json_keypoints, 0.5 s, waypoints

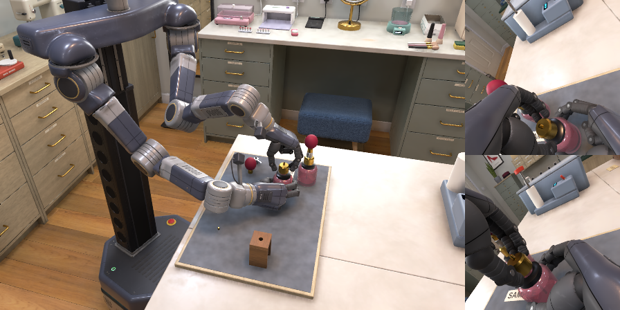R 606 44 55, -21 90 -38, 97 23 0, 50, tips 15 14 124, 23 80 125, 6 79 125, -10 43 56, -22 41 51. L 603 49 109, 1 0 -100, -74 -68 0, 35, tips 15 -22 124, 24 -72 126, 6 -72 125, -10 -40 65, -21 -40 59. Base. Camera 1031 -755 767, -50 66 -56, 80 60 -1
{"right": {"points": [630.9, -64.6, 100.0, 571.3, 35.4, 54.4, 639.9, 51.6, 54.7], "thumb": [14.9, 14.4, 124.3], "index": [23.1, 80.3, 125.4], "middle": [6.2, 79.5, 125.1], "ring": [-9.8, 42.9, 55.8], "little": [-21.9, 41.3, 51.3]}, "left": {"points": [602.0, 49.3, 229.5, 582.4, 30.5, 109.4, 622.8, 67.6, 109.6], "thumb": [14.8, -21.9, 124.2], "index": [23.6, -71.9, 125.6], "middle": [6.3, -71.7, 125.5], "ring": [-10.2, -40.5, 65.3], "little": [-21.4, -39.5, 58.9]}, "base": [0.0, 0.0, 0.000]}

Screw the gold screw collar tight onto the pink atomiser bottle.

{"right": {"points": [630.8, -65.3, 99.7, 578.1, 36.4, 54.2, 632.9, 49.3, 54.4], "thumb": [19.7, 60.7, 107.5], "index": [21.6, 52.8, 119.3], "middle": [5.4, 54.9, 117.0], "ring": [-10.1, 41.4, 57.2], "little": [-21.4, 41.1, 51.9]}, "left": {"points": [603.9, 49.2, 229.5, 596.3, 29.5, 109.3, 612.1, 71.0, 109.7], "thumb": [14.8, -25.9, 124.2], "index": [23.7, -64.9, 125.7], "middle": [6.3, -65.7, 125.5], "ring": [-10.3, -40.2, 65.4], "little": [-21.5, -39.5, 59.5]}, "base": [-0.2, -0.3, 0.000]}
